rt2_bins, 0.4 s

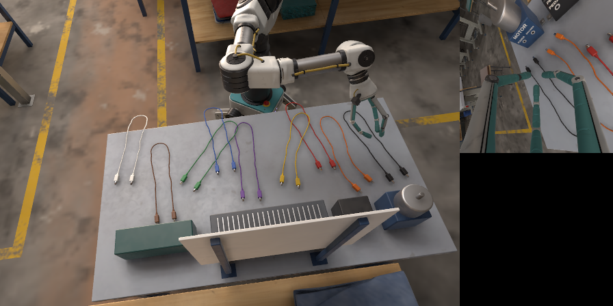R 642 -413 150, 60 -26 -75, -66 37 -65, 28, tips 0 -20 200, 18 10 200, -18 10 200. Base. Camera 506 -1121 1039, -27 40 -87, 88 47 -6

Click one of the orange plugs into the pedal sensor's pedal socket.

0 146 78 105 119 123 133 215 128 128 128 128 128 128 128 128 128 128 128 128
